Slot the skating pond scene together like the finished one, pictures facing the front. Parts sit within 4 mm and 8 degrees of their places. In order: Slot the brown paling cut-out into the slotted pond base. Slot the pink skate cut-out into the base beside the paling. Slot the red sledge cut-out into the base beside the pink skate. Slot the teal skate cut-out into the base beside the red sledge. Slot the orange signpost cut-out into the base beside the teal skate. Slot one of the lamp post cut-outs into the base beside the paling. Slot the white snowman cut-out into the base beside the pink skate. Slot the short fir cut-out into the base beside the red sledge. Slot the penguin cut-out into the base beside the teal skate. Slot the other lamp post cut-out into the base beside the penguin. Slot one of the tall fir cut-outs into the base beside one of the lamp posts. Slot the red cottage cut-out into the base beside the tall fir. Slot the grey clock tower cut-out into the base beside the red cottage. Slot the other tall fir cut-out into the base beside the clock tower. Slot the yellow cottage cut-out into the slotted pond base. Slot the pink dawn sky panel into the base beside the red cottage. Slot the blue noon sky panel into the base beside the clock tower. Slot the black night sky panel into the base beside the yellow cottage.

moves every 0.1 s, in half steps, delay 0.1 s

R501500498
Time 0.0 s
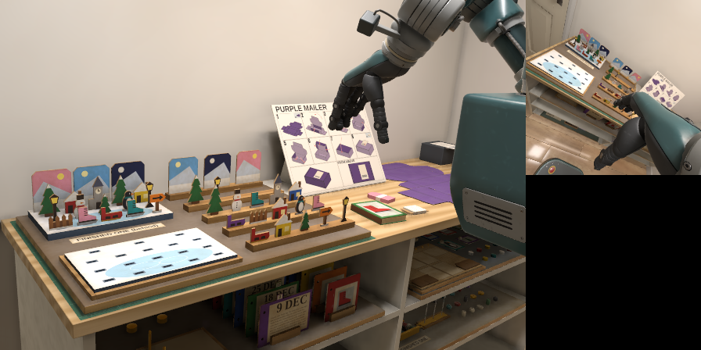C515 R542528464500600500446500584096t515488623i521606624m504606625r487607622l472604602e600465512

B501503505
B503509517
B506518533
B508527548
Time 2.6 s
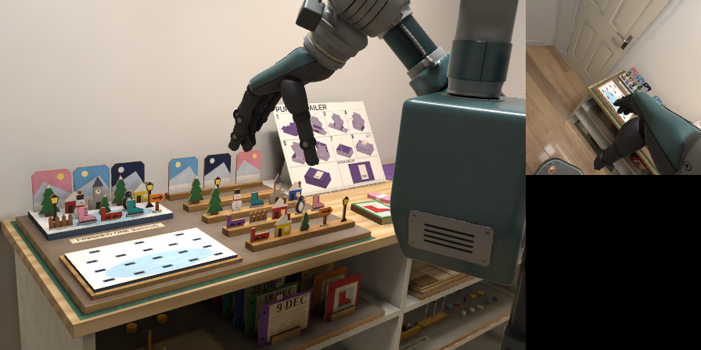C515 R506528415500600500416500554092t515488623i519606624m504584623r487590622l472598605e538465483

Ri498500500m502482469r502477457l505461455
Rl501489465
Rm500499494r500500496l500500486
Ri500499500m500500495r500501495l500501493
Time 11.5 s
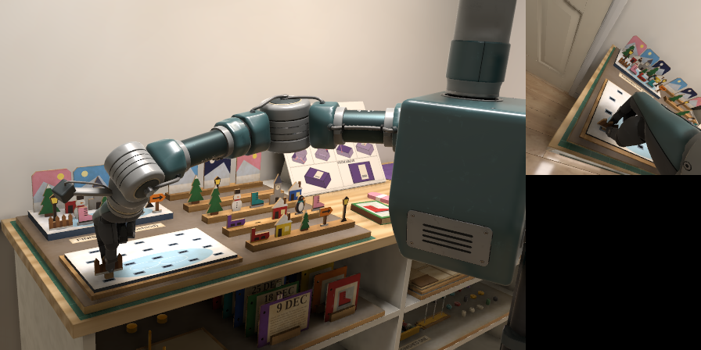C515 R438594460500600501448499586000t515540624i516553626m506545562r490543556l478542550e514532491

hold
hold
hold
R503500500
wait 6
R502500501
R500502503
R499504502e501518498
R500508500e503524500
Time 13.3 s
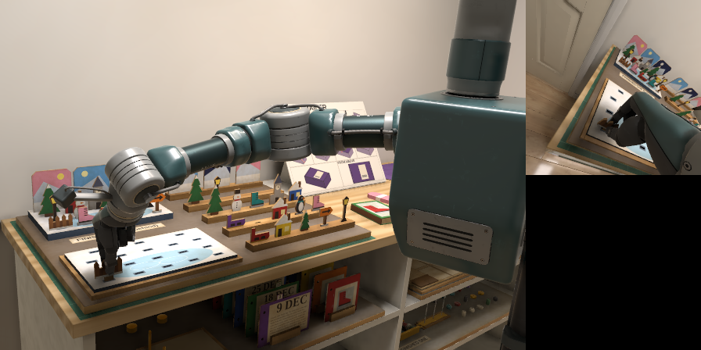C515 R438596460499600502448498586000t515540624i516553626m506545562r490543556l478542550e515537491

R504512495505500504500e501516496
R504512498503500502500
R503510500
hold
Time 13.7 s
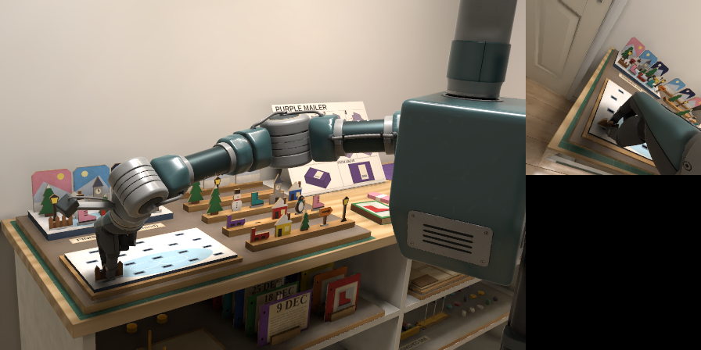C515 R438598460496600506448493585000t515540624i516554626m506545562r490543556l478542550e515540491

hold
Rt501505498i501494498
R501502498t500499500i500499500
Ri500501500
R501500498t500499500i500501500
R503498500t500498500i500502499
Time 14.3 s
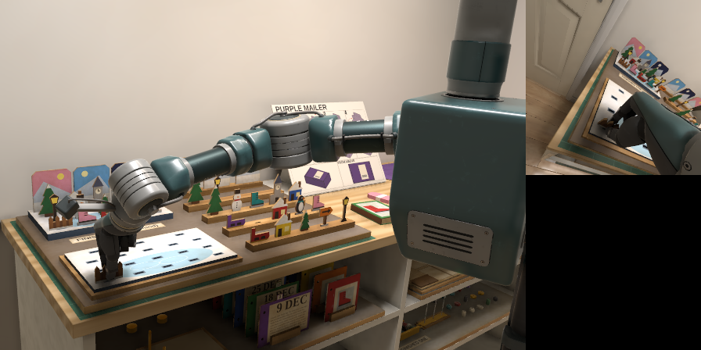C515 R438599460496600506448493585000t515538624i516555626m506545562r490543556l478542550e515540490

R503492500t500498500i499504500
R503480500t500492500i498513499m500499504r500500503l500499503
R508464503i498515498m500498507r500499503
R525450524t500495500i499510498m500498506r500498507l501498506
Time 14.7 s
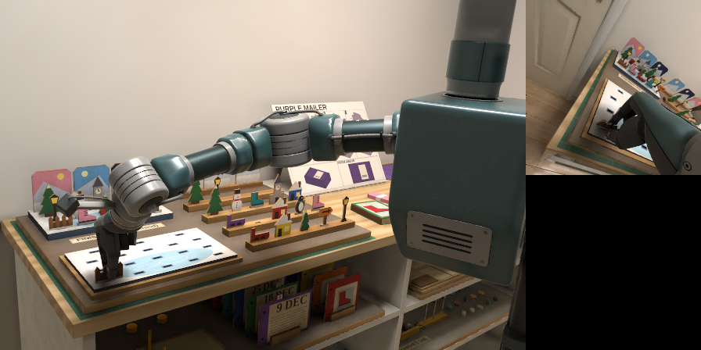C515 R438597460496600506448493585001t514535624i516556627m506545563r490542556l478541551e515539491

R545442547t501500500i500502500m500500507r500499504l501499503
R560448566i500497501
R569460575498500499500t500501500r500500502l500500502e550482589
R575472577m500500502e560492589
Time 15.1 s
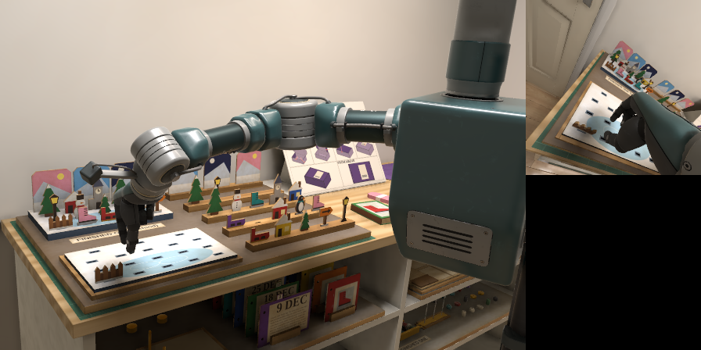C515 R446586469496600506448493585009t515530624i515565626m506543572r490541562l479540556e520533504

R576478578498498499500e570490589
R577484581r500500502l500500502e577490584
R575488580500498497500e580496573
R576492578e585496567
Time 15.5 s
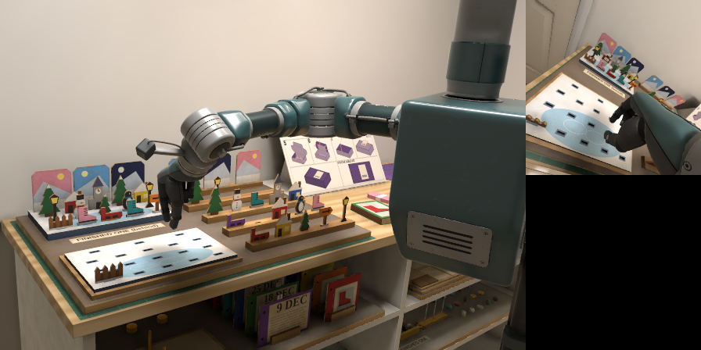C515 R463581487496600505448494585008t515531624i515563626m506543574r490541564l478540558e536530524

R576494578500498497500r500499501
R575494580
R573494579498498499500l501499500
R575498577498498496500
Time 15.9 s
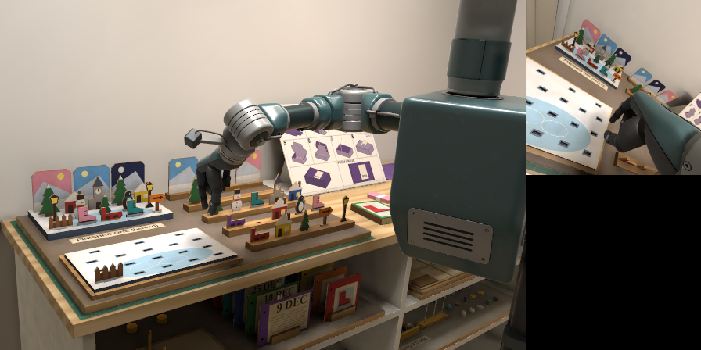C515 R479579505497600504446495584008t515531624i515563626m506543574r490540566l478540559e556529538

R576500578500498497500
R575500580498498499500
R575502580498498499500
R573502579
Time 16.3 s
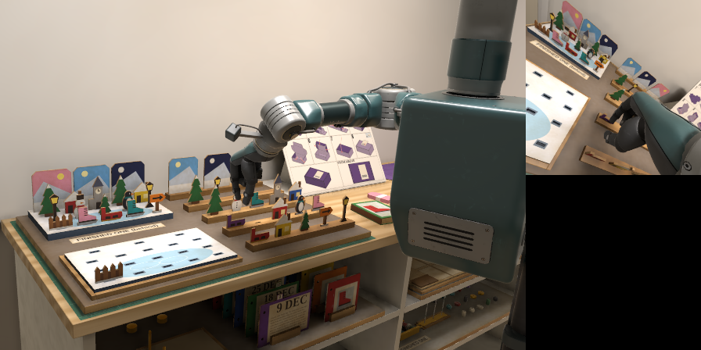C515 R496579523499600502445497583008t515531624i515563626m506543574r490540566l479539559e581528546

R575504577500498497500
R575506577
R575506580
R575508580
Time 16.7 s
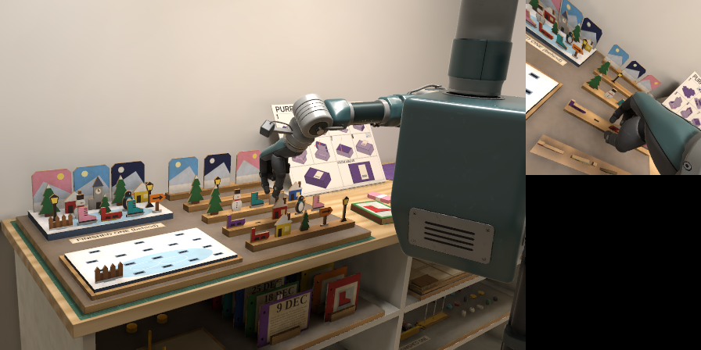C515 R512580541500600501444499583008t515531624i515563626m506543574r490540566l479539559e606528546

R575510580500500500500
R573512579
R573514576
R570516573
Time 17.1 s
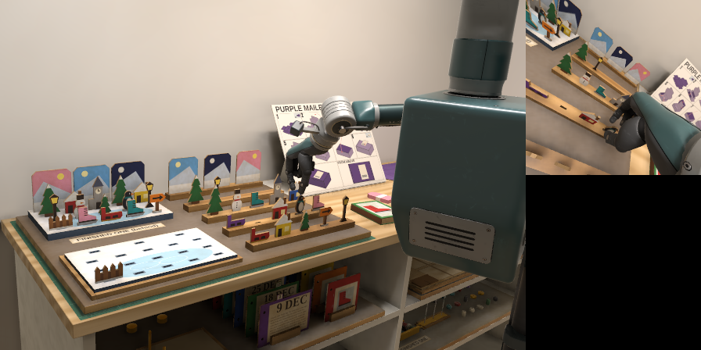C515 R529583559500600500444500583008t515531624i515563626m506543574r490540566l479539559e626527541

R563518566
R545516547
R528514526
R512508511
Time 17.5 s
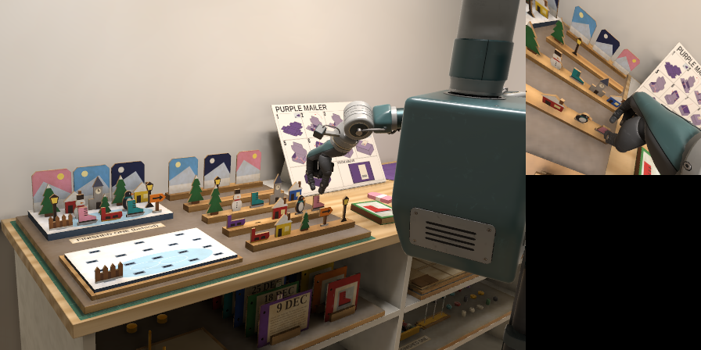C515 R542587573500600500444500583008t515531624i515563626m506543574r490540566l479539559e637526535

hold
hold
hold
hold
hold
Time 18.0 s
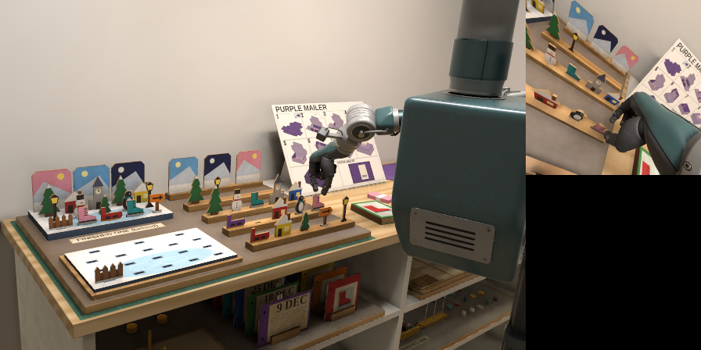C515 R543588575500600501444500583008t515531624i515563626m506543574r490540566l479539559e638526535

hold
R501498496
R499496494
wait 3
R501518496500498500500
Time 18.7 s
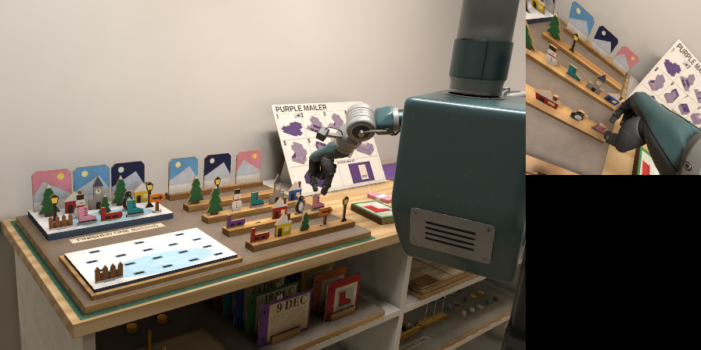C515 R543588575500600501444499583008t515531624i515563626m506543574r490540566l479539559e638526535

R502536494498498499500t500502500i500496500
R501538496t500505500i501494500
R500530497i501494500
R502520497t500504500i501494500
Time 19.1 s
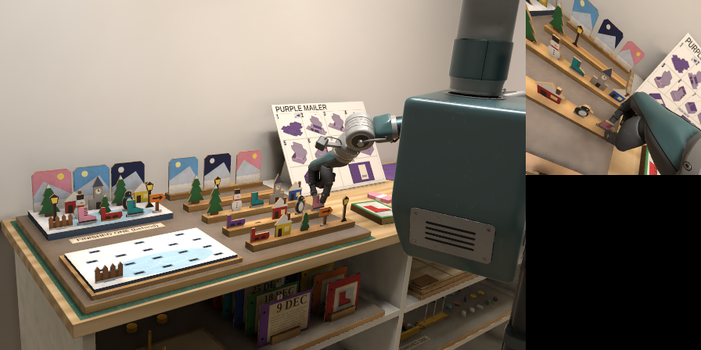C515 R543595574501600500443500582003t515534624i516559626m506543574r490540566l479539559e637526536

R502510497t500504500i500494500
R501504498t500504500i501494499
Rt500504500i500498499
R501502496t500501500i500498499
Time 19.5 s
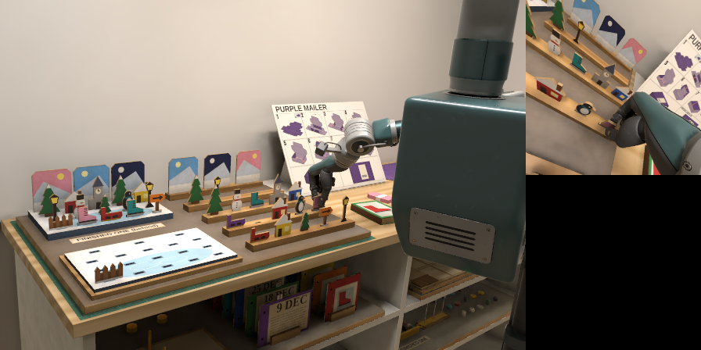C515 R543597575500600500443500582000t515538625i516554626m506543574r490540566l479539559e636526536

R501502496t500504498i501493498
Rt501508497i502488496m500500497r500500498l500501498
R500496497t501511496i502485495r500500497l501500497
R501482496m500500497l501500497
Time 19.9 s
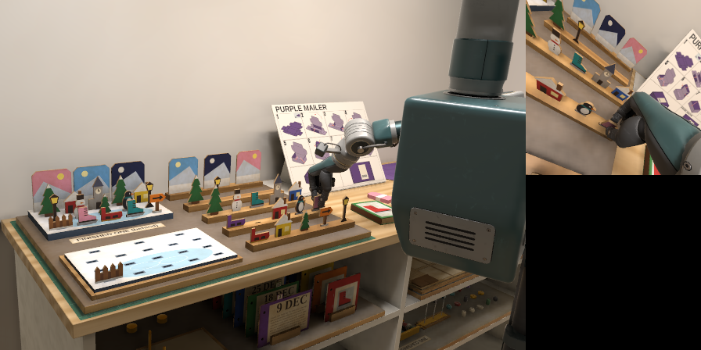C515 R543597575501600500443500582000t515539624i516553626m506543572r490540565l479539558e636527536

R499466494m500500497r500500497l501500497
R493444487m500500497r500500497
R479428474m500500497l500500498
R460430454t502511496m500500497r500500497l500500498
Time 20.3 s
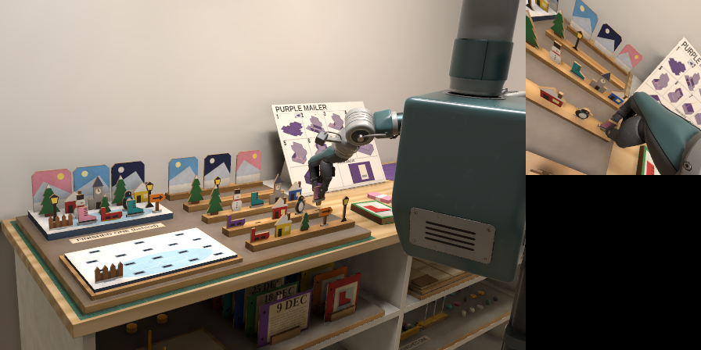C515 R542589573500600500443500582000t515538624i516552626m506543568r491539561l480539555e637526535

R445442438
R436458426501502498500i502488495m500500497r499501497l500501498
R434468422
R432478421
